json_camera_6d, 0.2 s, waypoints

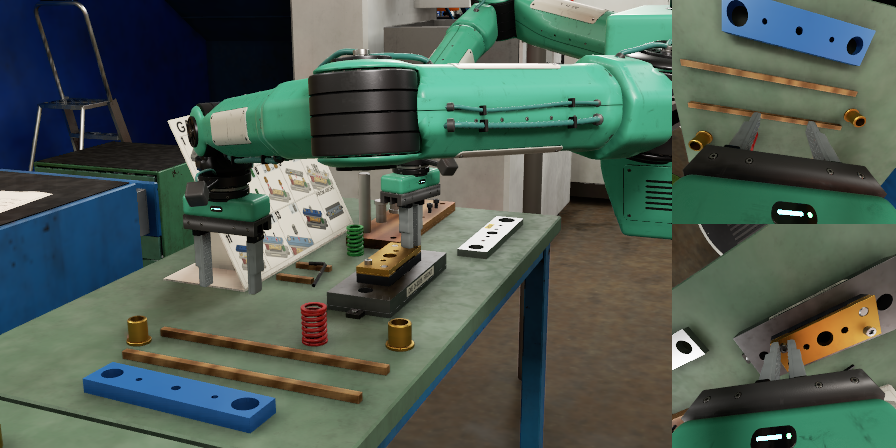R 131 28 1565, 2 97 25, -67 20 -71, 12. L -144 77 1222, 2 96 26, -90 -10 42, 68. Base. Camera 513, -3 -96 -26
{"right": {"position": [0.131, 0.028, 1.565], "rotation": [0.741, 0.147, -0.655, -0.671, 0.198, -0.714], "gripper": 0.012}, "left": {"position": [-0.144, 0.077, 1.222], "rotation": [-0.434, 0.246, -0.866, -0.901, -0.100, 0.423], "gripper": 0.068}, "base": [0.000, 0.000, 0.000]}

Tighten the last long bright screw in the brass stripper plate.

{"right": {"position": [0.130, 0.028, 1.565], "rotation": [-0.140, 0.260, -0.956, -0.990, -0.027, 0.137], "gripper": 0.000}, "left": {"position": [-0.144, 0.077, 1.222], "rotation": [-0.433, 0.246, -0.867, -0.901, -0.092, 0.424], "gripper": 0.068}, "base": [-0.001, 0.000, 0.000]}
